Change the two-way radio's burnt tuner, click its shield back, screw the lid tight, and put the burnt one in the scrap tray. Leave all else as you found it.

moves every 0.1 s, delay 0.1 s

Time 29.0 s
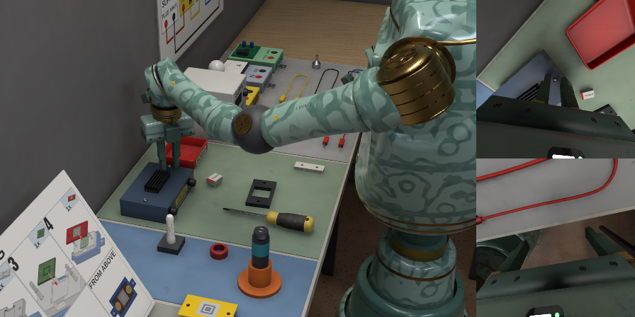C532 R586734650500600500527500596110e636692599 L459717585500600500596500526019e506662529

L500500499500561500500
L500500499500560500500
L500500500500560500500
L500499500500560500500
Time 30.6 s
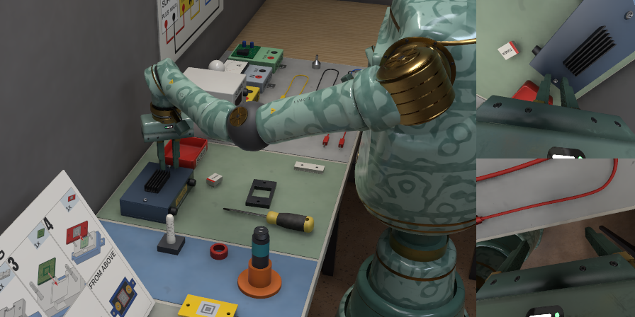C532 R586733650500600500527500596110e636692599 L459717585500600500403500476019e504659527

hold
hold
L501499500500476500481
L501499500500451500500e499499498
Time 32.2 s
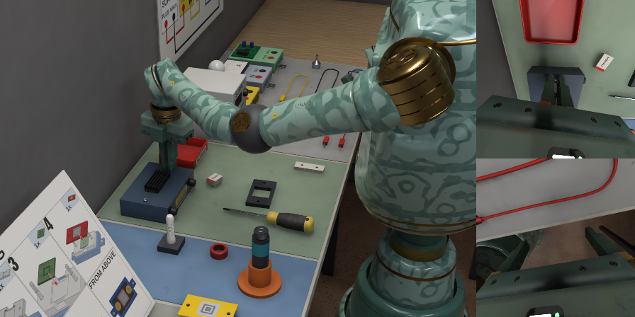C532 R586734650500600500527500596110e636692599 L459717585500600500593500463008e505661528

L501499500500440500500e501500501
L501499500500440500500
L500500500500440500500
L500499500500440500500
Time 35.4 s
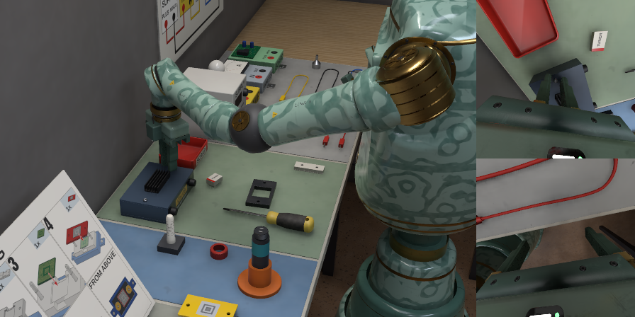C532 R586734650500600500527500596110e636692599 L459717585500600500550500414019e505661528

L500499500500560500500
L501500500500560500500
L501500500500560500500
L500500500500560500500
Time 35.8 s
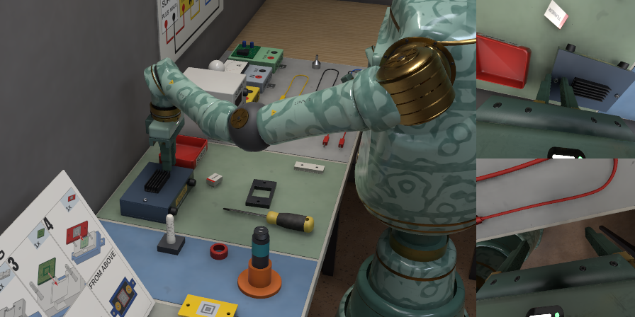C532 R586734650500600500527500596110e636692599 L459717585500600500466500406019e504660528

L500499499500561500500
L500500499500557500500
L500499500500536500500
L500499500500514500500
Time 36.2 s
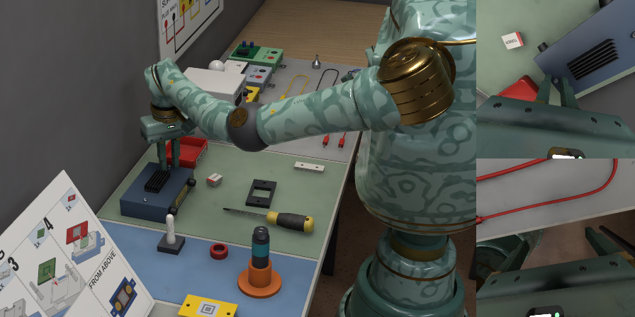C532 R586734650500600500527500596110e636692599 L459717585500600500406500465019e503659527

hold
hold
L500500500500475500481e499498500
L500500500500451500500
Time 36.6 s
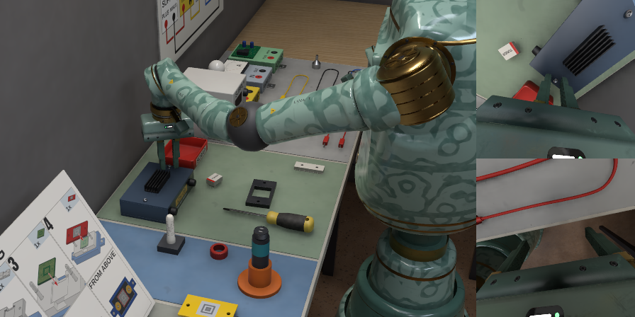C532 R586734650500600500527500596110e636692599 L459717585500600500403500477019e503659527

L500500500500440500500
L500500500500439500500
L500500500500439500500
L500500500500440500500
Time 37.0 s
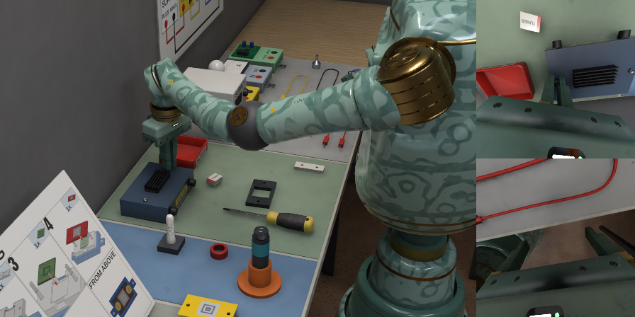C532 R586733650500600500527500596110e636692599 L459717585500600500447500415008e504659527

L500500500500440501500
L500500500500440501500
L500500500500439500500
L500500500500439500500e500500500
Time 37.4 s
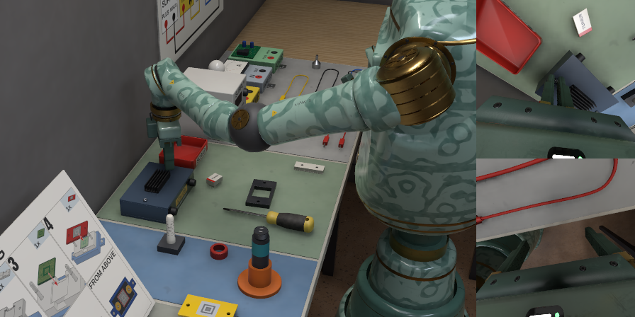C532 R586734650500600500527500596110e636692599 L459717585500600500531500405008e505660528

L500500500500440500500
L500500500500440500500
L500500500500440501500
L500500500500440501500
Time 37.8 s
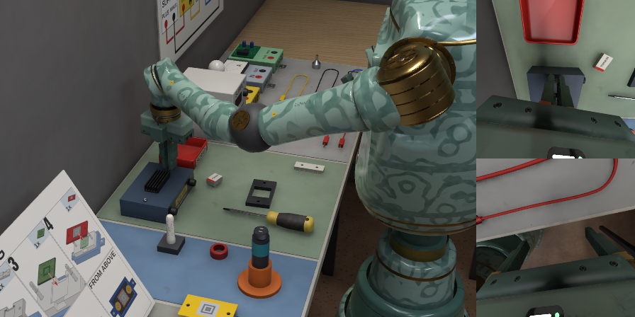C532 R586733650500600500527500596110e636692599 L459717585500600500593500463008e505661528

L500500500500439500500
L500500500501439500500
L500500500500440500500
L500500500500440500500
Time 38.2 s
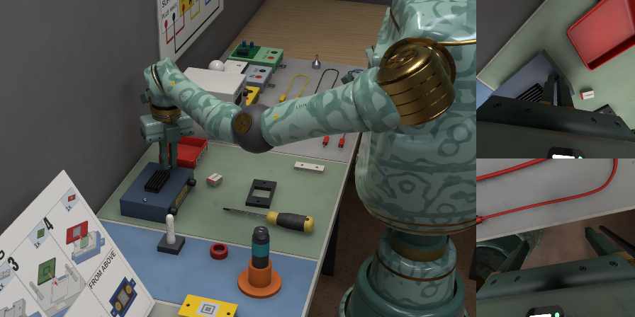C532 R586733650500600500527500596110e636692599 L459717585500600500588500548008e506662529

L500500500500440501500
L500500500500439501500e502502500
L500500500500440500500
L500500500500440500500
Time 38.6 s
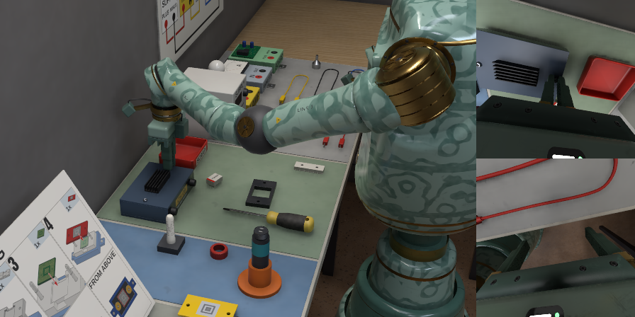C532 R586733650500600500527500596110e636692599 L459717585500600500520500598008e507663531

L500500500500440501500
L500500500500439501500
L500500500501439501500
L501500500501448500511
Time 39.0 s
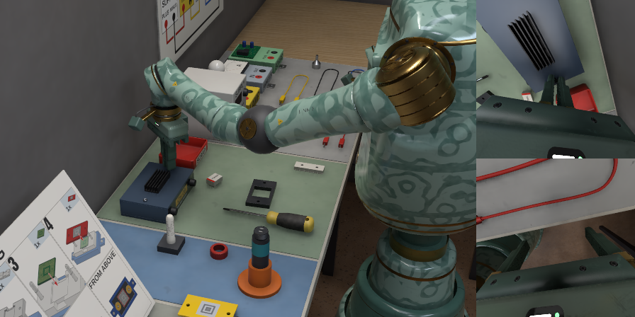C532 R586734650500600500527500596110e636692599 L459717585500600500437500578008e509664532

L501500500500489500500
L500500500500532500500e496497496
L499499500500555500500
L500499499500560500500
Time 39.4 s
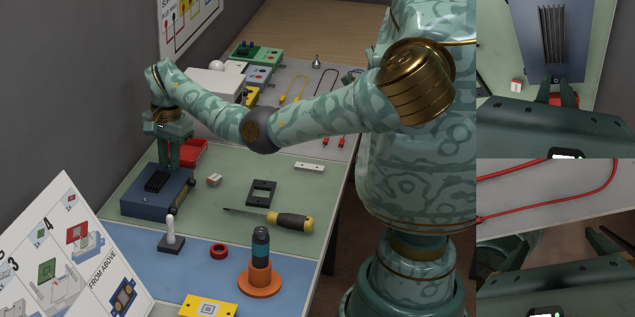C532 R586734650500600500527500596110e636692599 L459717585500600500417500556019e509664533

L501500500500561500500
L500500500500561500500
L500499500500560499500
L500499499500560499500
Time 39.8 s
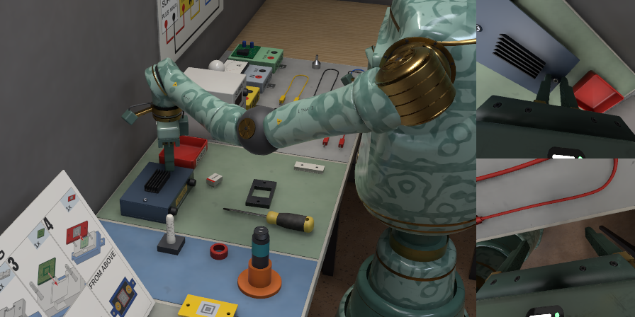C532 R586734650500600500527500596110e636692599 L459717585500600500499500600019e508663531

L500500499500561500500
L500500500500561500500
L500500500500560500500
L501499500500560500500
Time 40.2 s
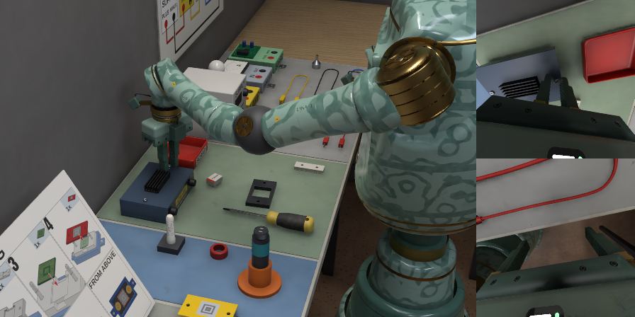C532 R586734650500600500527500596110e636692599 L459717584500600500577500564019e507662530

L500499500500560500500
L500499500500560500500e495494497
L500500500500560500500
L500500500500561500500
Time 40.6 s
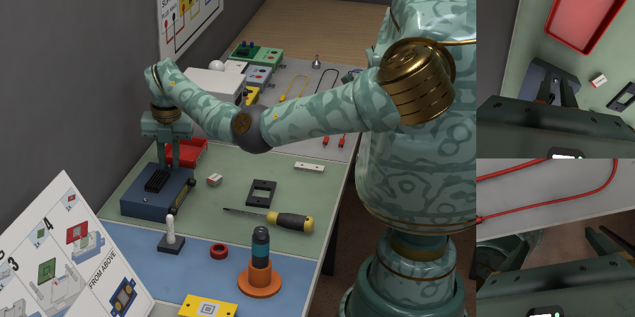C532 R586733650500600500527500596110e636692599 L459717585500600500599500483019e505661528

L501500500500561500500
L500499500500560500500
L500499500500560500500
L500499500500560500500
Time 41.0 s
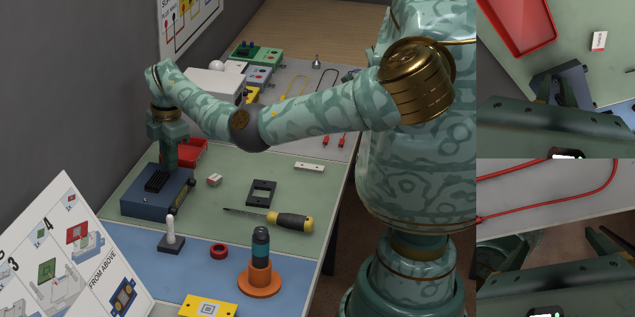C532 R586734650500600500527500596110e636692599 L459717585500600500559500419019e504660528

L501500500500561500500
L500500499500560500500
L500500499500560500500
L500500500500560500500
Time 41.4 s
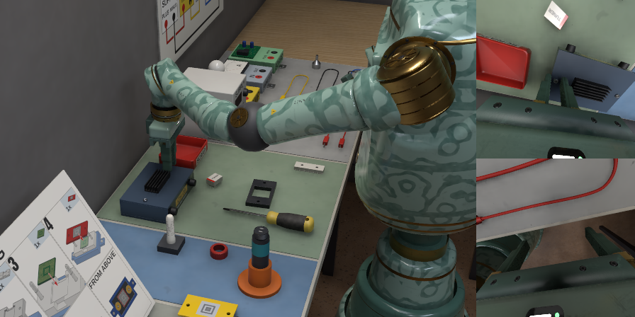C532 R586734650500600500527500596110e636692599 L459717585500600501466501406019e504659527

L500499500500561500500
L500499500500557500500
L500499500500536500500
L500500500500514500500
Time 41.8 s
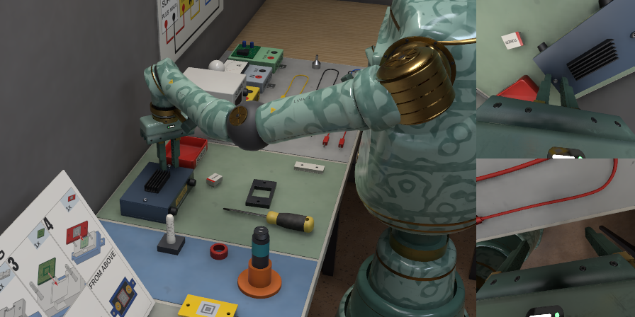C532 R586734650500600500527500596110e636692599 L459717585500600500406500465019e503659527

hold
hold
L501499500500475500481
L501499500500451500500
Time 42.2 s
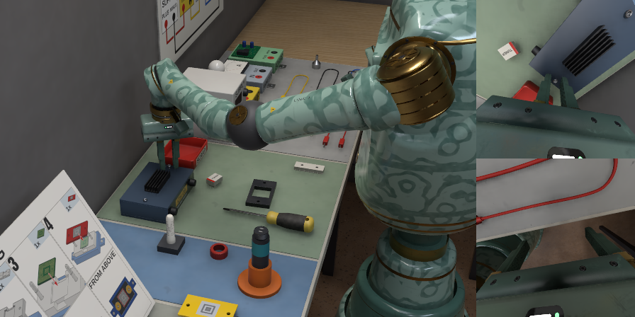C532 R586734650500600500527500596110e636692599 L459717585500600500403500477019e503659527

L500500500500440500500
L500500500500440500500
L500500500500440501500e499500499
L500500500500439501500
